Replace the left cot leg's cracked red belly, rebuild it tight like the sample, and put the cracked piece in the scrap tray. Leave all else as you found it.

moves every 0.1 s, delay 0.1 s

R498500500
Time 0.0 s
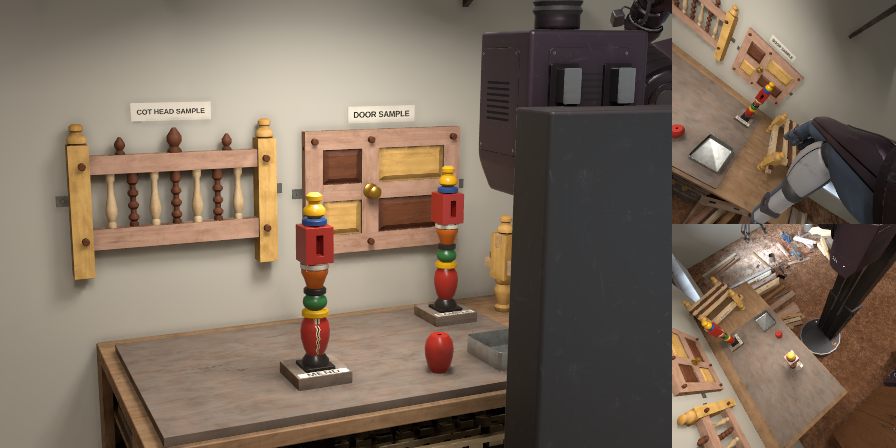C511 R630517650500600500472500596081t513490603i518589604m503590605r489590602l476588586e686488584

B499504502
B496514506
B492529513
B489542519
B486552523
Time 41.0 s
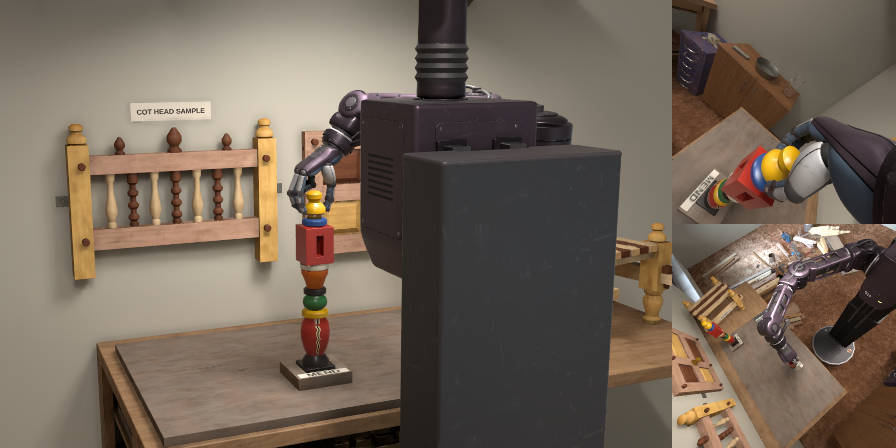C511 R492570652500600499408499461036t511514605i520563605m505563606r491536547l481535543e562526620

R500499498501501500500t500504500i499498500m500498500
R500499498501503500500t500501500i499500500m499500500r500501500l500501500
R500499499500514499500t500499500i500502500m500502500r500501499l500501499
R499500500500535499500t500497500i500504500m500504500
R499500500500550500500t501495500i500506500m500506500r500499501l500499501
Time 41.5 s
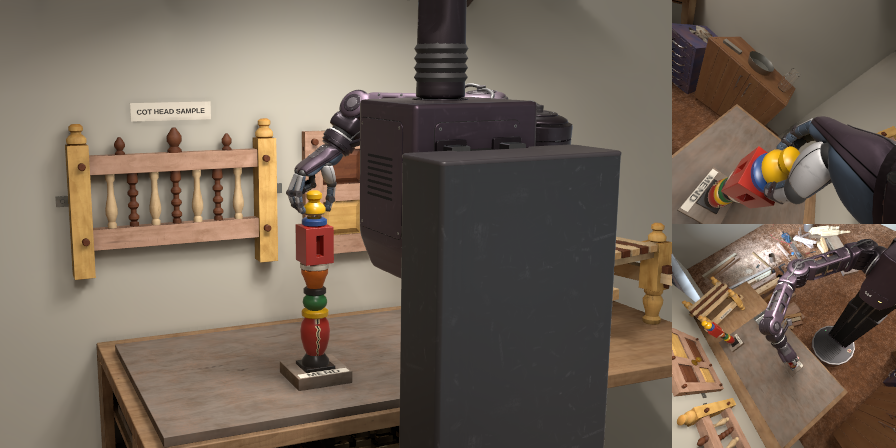C511 R492570653501600500402501481041t511512605i520565605m505565606r492537547l482535543e567524620

R500499498500552501500r500498503l500499503e525464494
R500498497500548501500t501499500i500502500m500502500r500497504l501498504
R499498498500546501500r500498503l500499503
R498499499500546501500t501501500r500498503
R499500499499547500500r500500502l500500501e482478493
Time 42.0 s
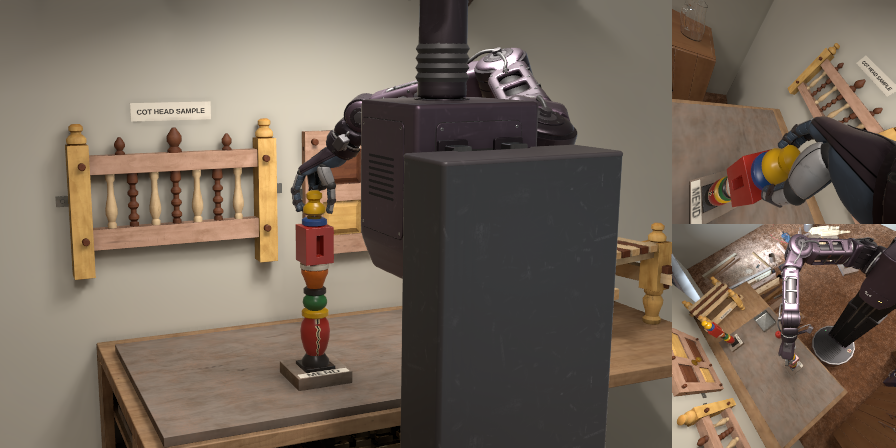C511 R492570652500600500420500560047t512509605i520569605m505569606r492533552l481533547e571506616

R500500499499553500500r500500502l501500501e478493497
R500499500500559501500l501500501
R499498500501562501500r500500501l500500501
R499499499501562500500t500504500i500495500m500494500r500501502l500499502e449495490
R499500497500561499500e445499487
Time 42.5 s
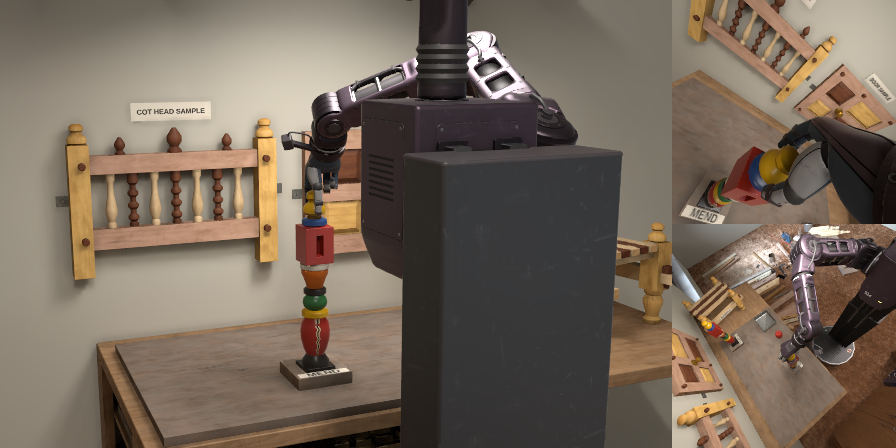C511 R493570653499600500503500600045t512510605i520568606m505568606r492533555l482533549e555503614

R500499497500556499500t500505500i500495500m500494500e447500484
R500499497500534500500i500499499m500498499
R499499498500507500500t501515498i499494499m500494498r500500498l500501498
R500500499500475500500t503527493i499488498m500488496l501500498
R500499499500453500500t504533489i498484496m500484494r500500497l501500498
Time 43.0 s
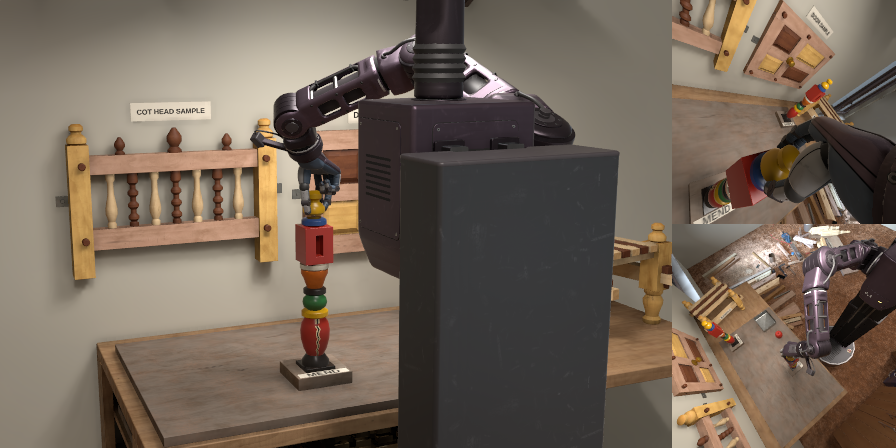C511 R492570653500600500540500592035t513515605i520564605m505563605r492534554l482533549e544502610

R500499498499441500500t502528491i499485497m500486495l501500498
R499499498500438500500t501525493m500485496r500500498
R499499498500438500500t501520495i499488498m500488497r500500498l500500498
R498499498500440500500t500515497i499491499m500491498r500500498l500500498
R498499498500445500500t500511498i499493499m499493498r500500498
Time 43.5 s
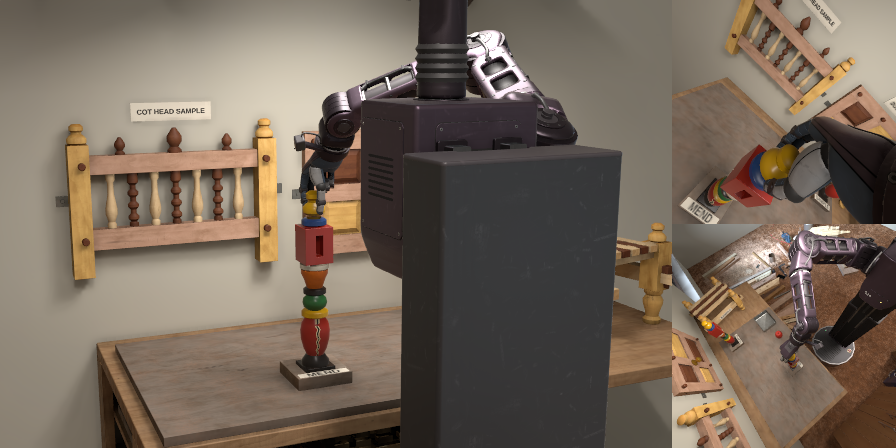C511 R492570653501600500443501582035t513515605i520563605m506562605r492534551l482533546e568505616

R498499498500450501500t499508499i499495500m500495499r500500498l500501498
R499500498500452501500t499505499i500496499m500497499r500501498
R500500498500452500500t499504499i500497499r500501499l500501500
R500500498501449500500r500501501l500500501
R499499498501445500500t499509499i499496500m500496500
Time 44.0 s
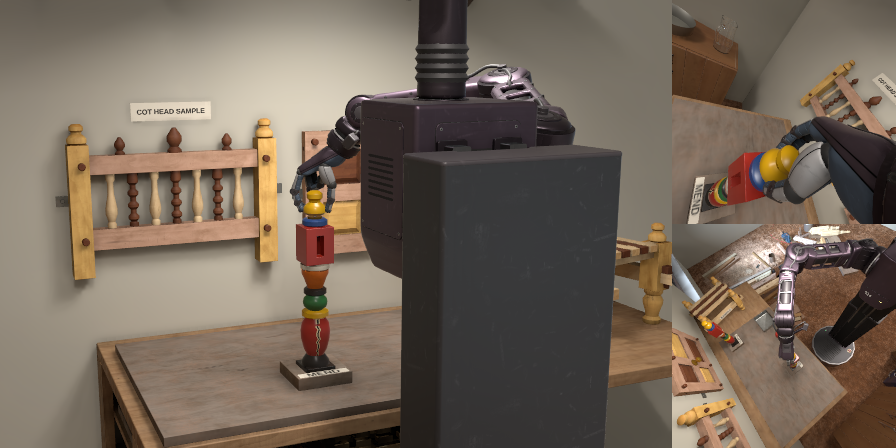C511 R492570653501600500401501513037t513513604i520563605m505562605r492535549l482534545e573520620

R499499497500446500500t500509499m500496499
R498500497500464501500t500503500i500498500m500499500r500500499
R499500497500490501500t500498500i500501500m500501500l500500499
R501500498501522499500t500496500i500503500m500504500e521489500
R502499499501545499500t500495500i500505500m500505500
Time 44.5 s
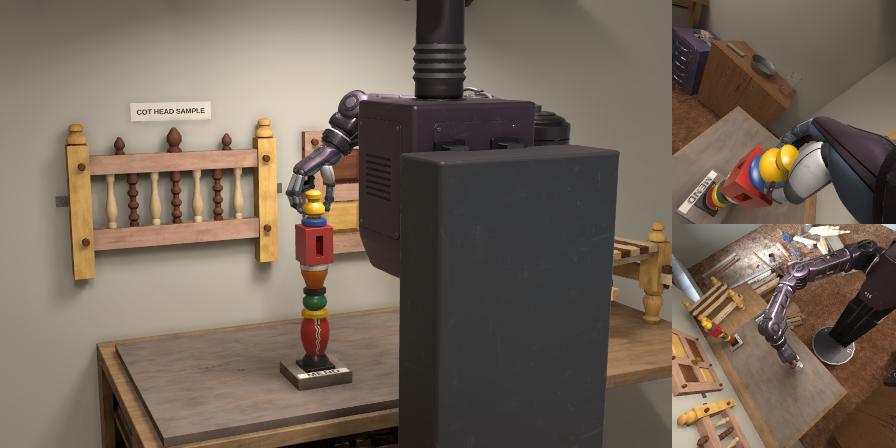C511 R492570652500600500403500474040t512511605i520564605m505563605r492535549l482534544e566526620

R501499499501553500500e530468496
R499498498500551501500t500499500
R498499499500548501500m500502500r500500501l500500501e501458491
R498499499500547501500
R499499499500548500500m500502500r500498503l501499502e486475493
